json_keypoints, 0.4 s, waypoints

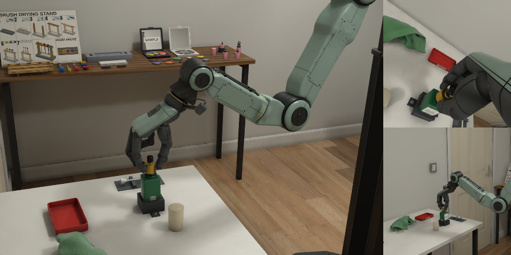R 677 215 130, 0 0 -100, 99 11 0, 21, tips 20 35 148, 31 75 150, 7 76 149, -13 49 72. Camera 720 1358 685, -12 -92 -37, -99 12 2
{"arm": {"points": [676.8, 215.1, 250.3, 656.3, 212.5, 130.3, 697.1, 216.9, 130.2], "thumb": [20.1, 35.3, 148.4], "index": [30.7, 75.3, 150.2], "middle": [7.3, 75.5, 149.1], "ring": [-13.4, 48.7, 72.4]}}

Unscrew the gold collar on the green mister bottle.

{"arm": {"points": [677.9, 214.5, 250.4, 667.6, 206.0, 130.4, 687.2, 223.3, 130.4], "thumb": [21.1, 52.4, 143.6], "index": [29.1, 65.1, 147.2], "middle": [7.3, 69.0, 146.6], "ring": [-13.4, 50.3, 68.4]}}
